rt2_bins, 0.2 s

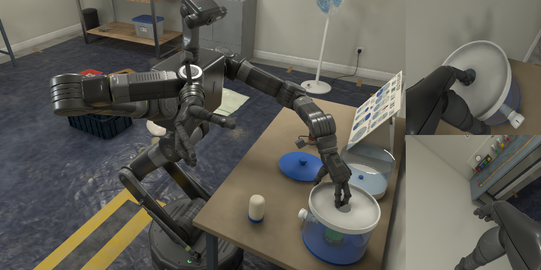R 375 -466 530, 95 -28 -16, -31 -92 -22, 96, tips 15 -12 123, 21 106 124, 4 106 125, -13 107 122, -28 104 102. L 599 -103 168, -5 -5 -100, -86 51 2, 90, tips 15 5 125, 24 -101 126, 7 -100 125, -10 -41 60, -22 -39 55. Base. Camera 666 -968 940, -44 70 -56, 86 51 -3

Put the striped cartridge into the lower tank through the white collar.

0 128 128 128 128 128 128 0 128 128 128 128 128 128 128 128 128 128 128 128 128 128 128 127 129 138 127 129 129 12 128 126 128 128 129 128 128 130 128 128 129 130 128 128 129 128 128 128
